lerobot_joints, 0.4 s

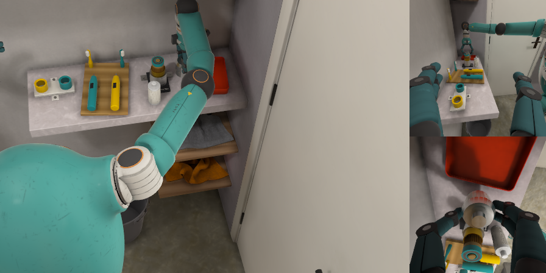R joints 93 53 -60 45 -96 95 -9, 639 -354 89, 1 1 -100, -94 -35 -1, 49, tips 0 -33 145, 12 33 146, -12 33 146. L joints 40 39 16 95 -62 88 -147, 481 208 215, 10 -99 -7, -99 -9 -6, 126, tips 0 75 145, 12 -74 147, -12 -74 147. Torso joints 453. Base. Camera -618 -320 1357, 60 -6 -80, -2 -100 6
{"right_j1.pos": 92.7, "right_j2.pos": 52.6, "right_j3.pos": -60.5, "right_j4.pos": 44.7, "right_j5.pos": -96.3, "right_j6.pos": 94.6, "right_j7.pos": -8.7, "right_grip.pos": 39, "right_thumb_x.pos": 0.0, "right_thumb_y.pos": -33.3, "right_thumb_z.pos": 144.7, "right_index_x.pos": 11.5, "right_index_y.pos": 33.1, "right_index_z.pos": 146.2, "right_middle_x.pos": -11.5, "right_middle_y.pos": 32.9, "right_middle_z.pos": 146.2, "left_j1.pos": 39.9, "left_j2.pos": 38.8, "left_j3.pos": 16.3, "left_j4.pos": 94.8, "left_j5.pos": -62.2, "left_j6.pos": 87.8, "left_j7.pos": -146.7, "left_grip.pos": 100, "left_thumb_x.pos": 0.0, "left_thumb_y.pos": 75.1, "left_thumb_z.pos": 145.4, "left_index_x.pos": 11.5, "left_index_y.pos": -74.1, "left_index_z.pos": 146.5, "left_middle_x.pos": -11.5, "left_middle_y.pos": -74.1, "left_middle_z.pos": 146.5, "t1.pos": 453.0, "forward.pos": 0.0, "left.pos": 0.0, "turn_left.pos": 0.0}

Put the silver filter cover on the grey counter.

{"right_j1.pos": 90.5, "right_j2.pos": 51.5, "right_j3.pos": -60.5, "right_j4.pos": 44.2, "right_j5.pos": -96.8, "right_j6.pos": 92.3, "right_j7.pos": 6.7, "right_grip.pos": 28, "right_thumb_x.pos": 0.0, "right_thumb_y.pos": 0.0, "right_thumb_z.pos": 132.1, "right_index_x.pos": 11.5, "right_index_y.pos": 6.5, "right_index_z.pos": 138.4, "right_middle_x.pos": -11.5, "right_middle_y.pos": 6.2, "right_middle_z.pos": 138.3, "left_j1.pos": 39.9, "left_j2.pos": 38.8, "left_j3.pos": 16.3, "left_j4.pos": 94.7, "left_j5.pos": -62.2, "left_j6.pos": 87.8, "left_j7.pos": -146.7, "left_grip.pos": 100, "left_thumb_x.pos": 0.0, "left_thumb_y.pos": 75.2, "left_thumb_z.pos": 145.4, "left_index_x.pos": 11.5, "left_index_y.pos": -74.1, "left_index_z.pos": 146.5, "left_middle_x.pos": -11.5, "left_middle_y.pos": -74.1, "left_middle_z.pos": 146.5, "t1.pos": 453.1, "forward.pos": 0.0, "left.pos": 0.0, "turn_left.pos": 0.0}
